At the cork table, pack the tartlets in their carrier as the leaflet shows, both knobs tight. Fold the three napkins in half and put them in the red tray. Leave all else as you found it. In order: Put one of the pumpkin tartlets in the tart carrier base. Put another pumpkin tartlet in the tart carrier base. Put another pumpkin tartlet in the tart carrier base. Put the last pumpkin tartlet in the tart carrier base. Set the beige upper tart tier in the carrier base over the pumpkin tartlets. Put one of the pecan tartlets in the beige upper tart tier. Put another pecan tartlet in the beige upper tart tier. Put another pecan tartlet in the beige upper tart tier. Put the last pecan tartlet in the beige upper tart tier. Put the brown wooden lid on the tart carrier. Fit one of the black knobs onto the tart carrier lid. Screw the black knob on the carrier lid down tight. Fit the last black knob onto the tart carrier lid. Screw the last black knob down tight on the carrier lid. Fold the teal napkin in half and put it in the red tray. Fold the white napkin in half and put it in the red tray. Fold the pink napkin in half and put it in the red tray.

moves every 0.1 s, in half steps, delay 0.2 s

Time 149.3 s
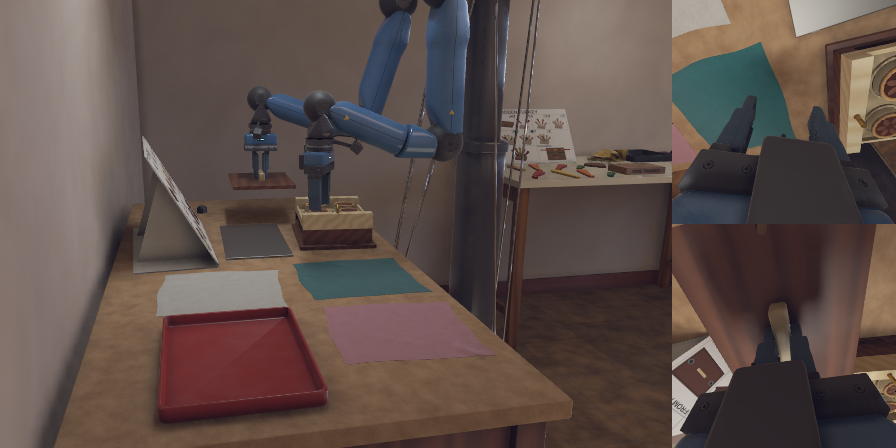C514 R449581724499600500598501522018e526540740 L495581621500600500524500597064e570543640

R560494444500504500500
R560498444
R558498444
R560498444498502500500
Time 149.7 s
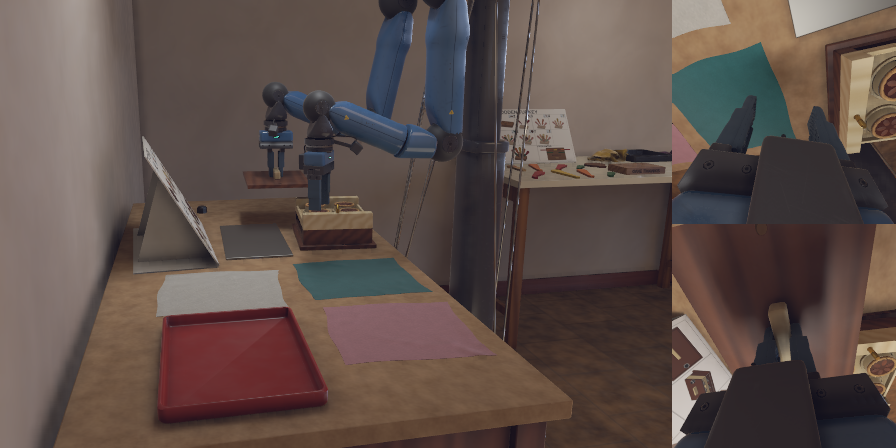C514 R462578712499600501598500520018e534542740 L495581621500600500524500597064e570543640

R560498444
R560500444500502498500
R558500444500502498500
R558498444500502500500
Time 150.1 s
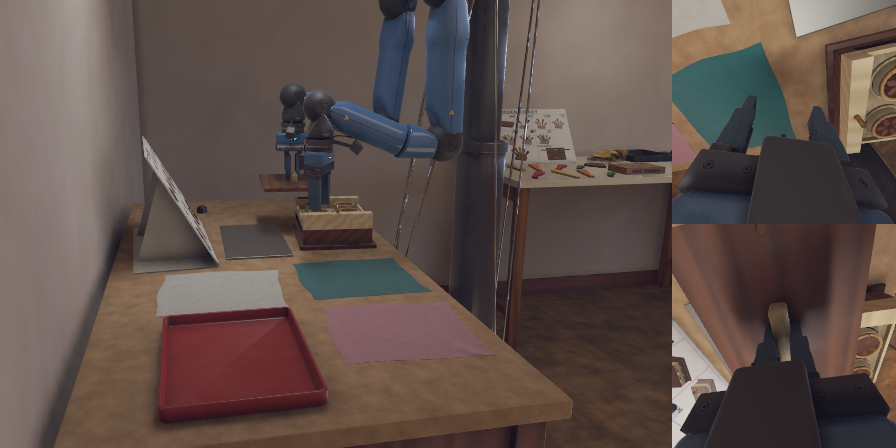C514 R475578700499600500598501518018e541543740 L495581621500600500524500597064e570543640

R560498444498502500500
R558498446498502500500
R554498450
R548498454500502498500
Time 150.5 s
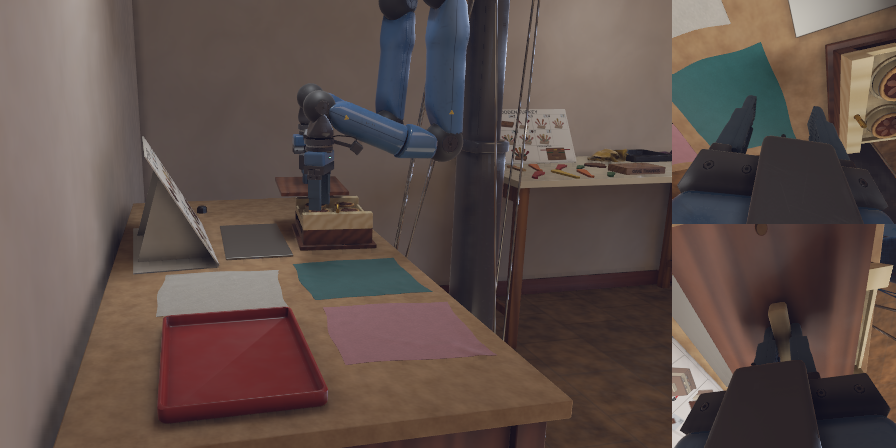C514 R488579688499600500599501517018e544543741 L495581621500600500524500597064e570543640

R540500462
R532504468
R522508478
R512508488
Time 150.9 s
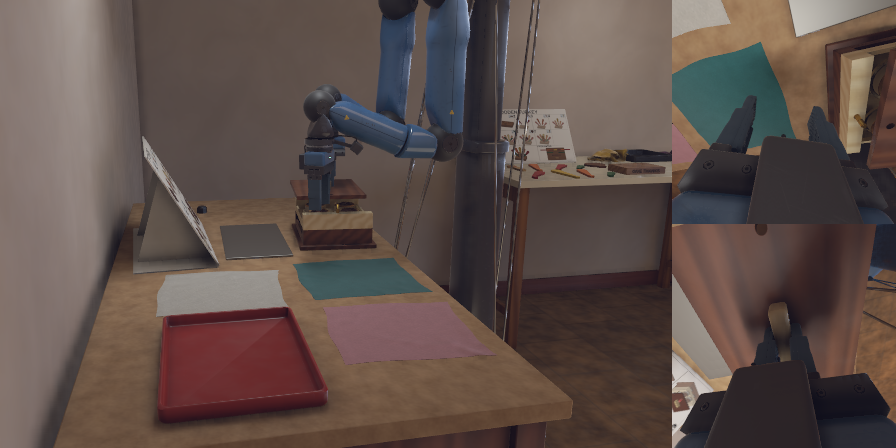C514 R499579678500600501599500515018e544543739 L495581621500600500524500597064e570543640

R506506496
hold
R500498500
hold
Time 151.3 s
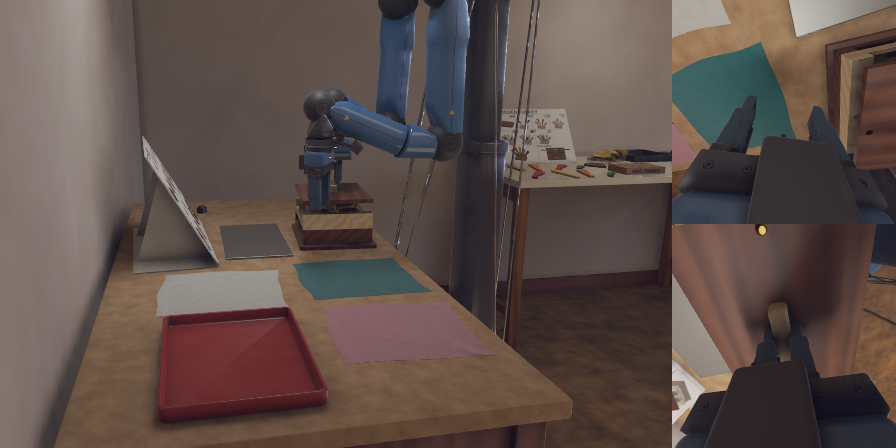C514 R502581675500600500599500515018e545543739 L495581621500600500524500597064e570543640

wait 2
R500498500
R500500500
R500502500
R500504500
R500504500
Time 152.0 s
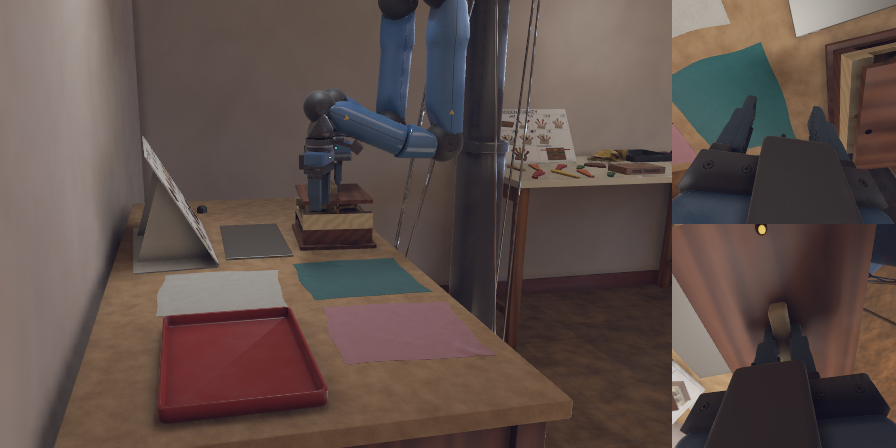C514 R502581674500600500599500515018e545543739 L495581621500600500524500597064e570543640

R500504500
R500504500
R502506500
R502504500
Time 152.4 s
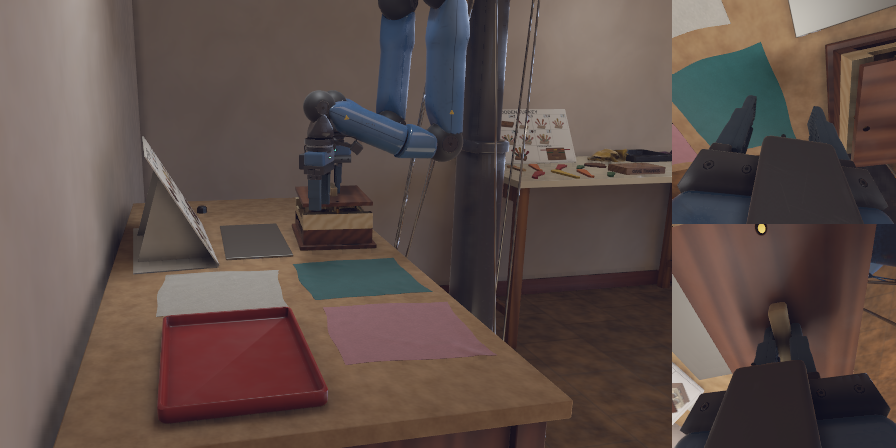C514 R502583674500600500599500515018e545543739 L495581621500600500524500597064e570543640

R500502500
R500502500
R500504500
hold
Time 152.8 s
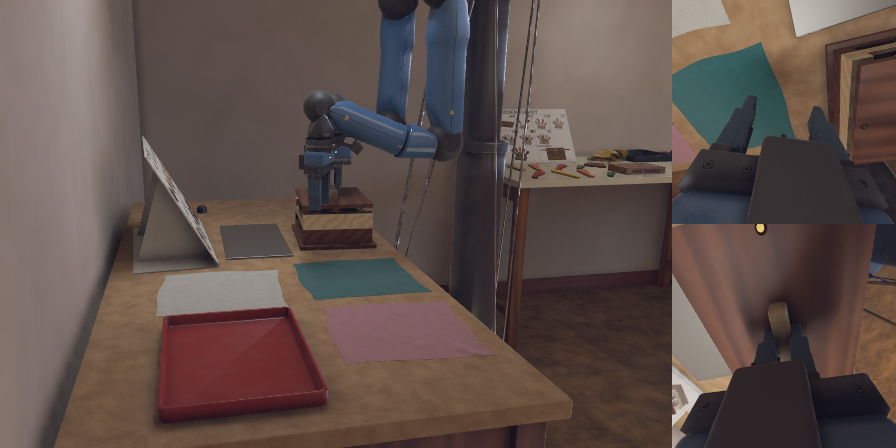C514 R502584674500600500599500515018e545543739 L495581621500600500524500597064e570543640

R500502500
R500502500
R502502500
R502502500
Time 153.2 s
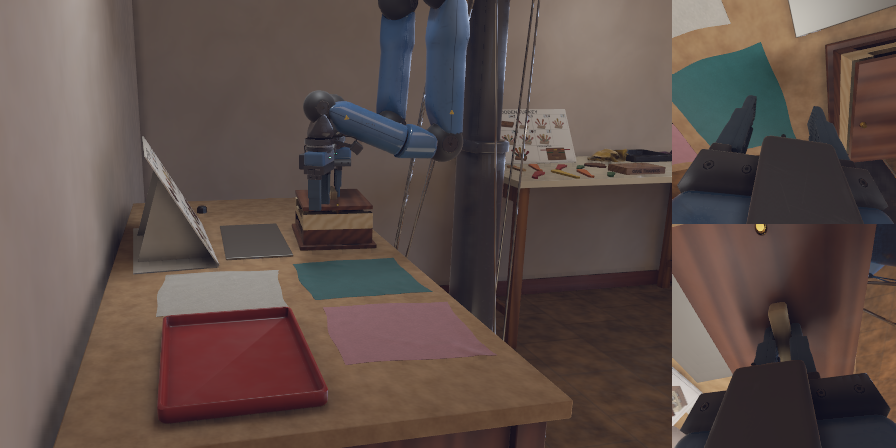C514 R502585674500600500599500515018e545543739 L495581621500600500524500597064e570543640

R500504500
R500504500
R500502500
R500502502
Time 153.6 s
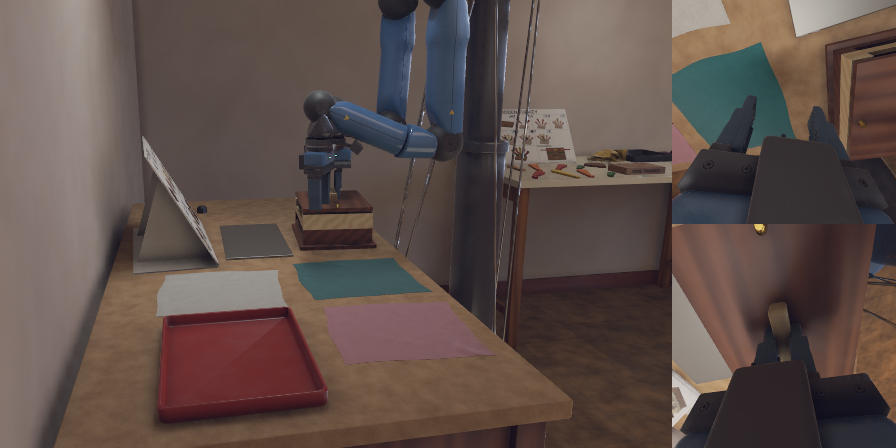C514 R502586674500600500599500515018e545543740 L495581621500600500524500597064e570543640

R500504502
R502504500
R502504500
R500504500
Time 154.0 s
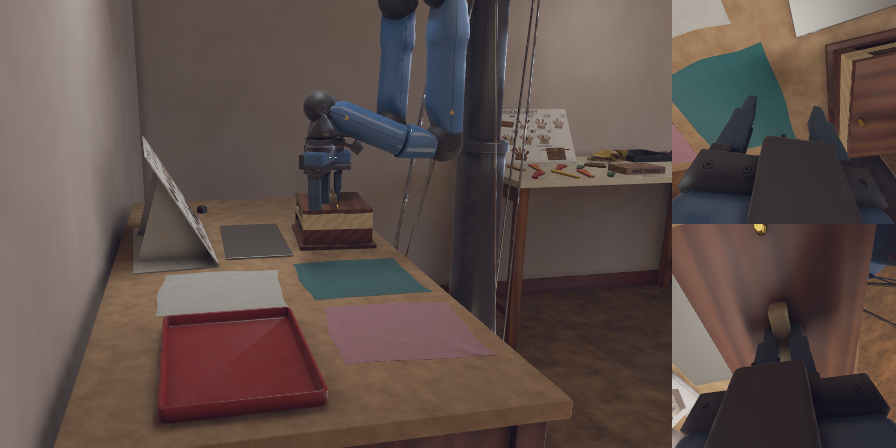C514 R502587674500600500599500515018e545543740 L495581621500600500524500597064e570543640

R500498500
hold
hold
hold
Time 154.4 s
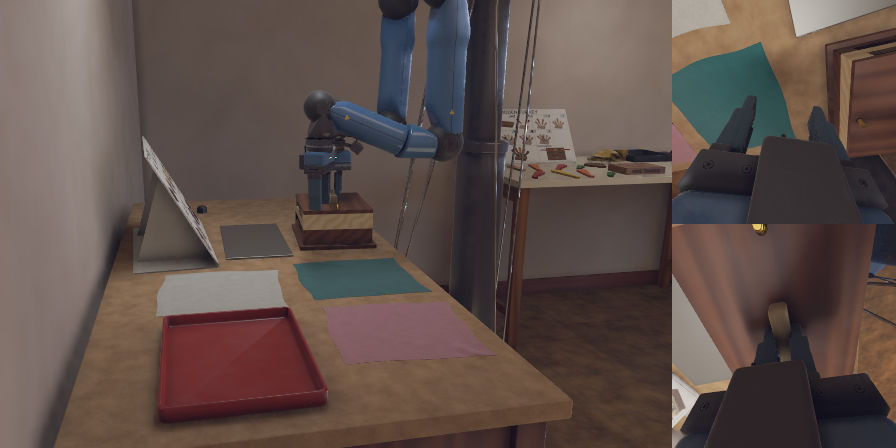C514 R502587674500600500599500515018e545543740 L495581621500600500524500597064e570543640

hold
hold
R500500500500500500528
hold
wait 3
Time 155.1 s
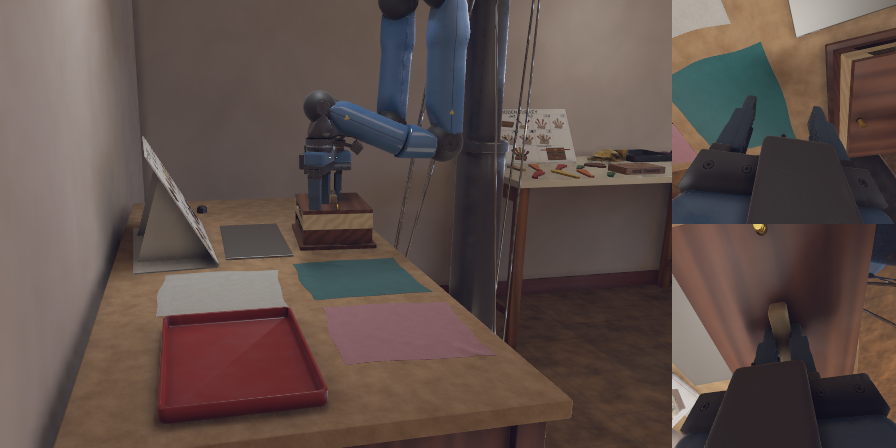C514 R502588674500600500599500515018e545543740 L495581621500600500524500597064e570543640

hold
hold
hold
R502488502 L498498500
R500478502 L496496500500500502500
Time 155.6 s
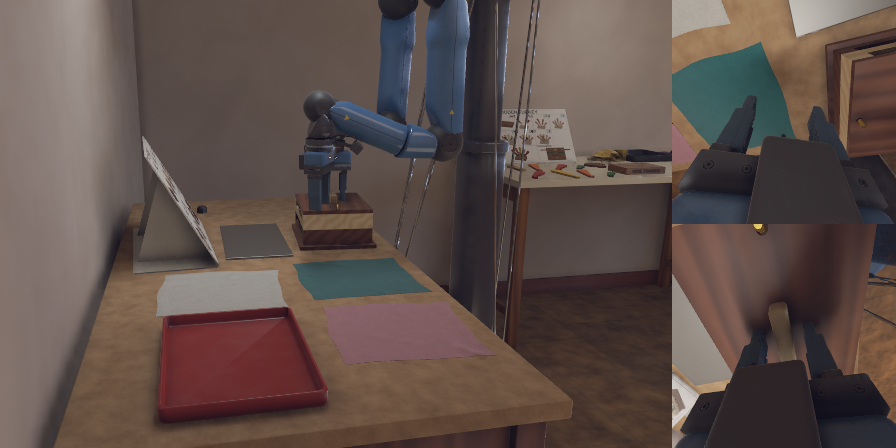C514 R502588674500600500599500515046e545543740 L495581621500600500524500597064e570543640

R498470502 L496494498500498504500
R494464506 L494494498498498506500
R484468518 L492494498498498506500
R472474530500498500500 L492492498500498506500
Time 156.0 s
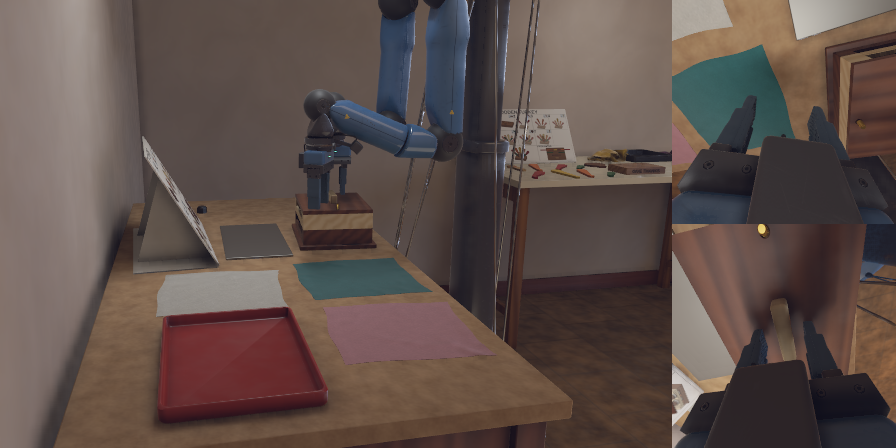C514 R502582675500600500599500515046e545543739 L494580621498600499524501597064e570543640

R460486540500492500500 L490490498500498506500
R452496548500484500500 L488490498498498508500
R448500552500476502500 L486488498498498510500
R446500556502468502500 L486488498498498510500
